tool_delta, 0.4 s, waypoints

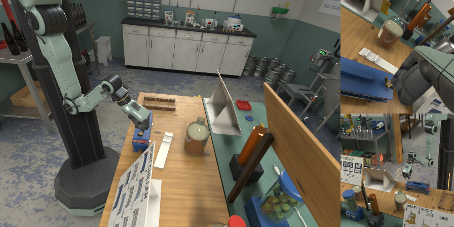R -93 608 657, 0 100 0, 96 0 -27, 0, tips 27 52 97, 25 49 146, 8 52 89, -13 48 80. Base. Camera 757, 6 61 79, 100 -9 0

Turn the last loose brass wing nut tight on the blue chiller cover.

R589479485500500498500t501501500i499509503m500500500r500500500 B500500500
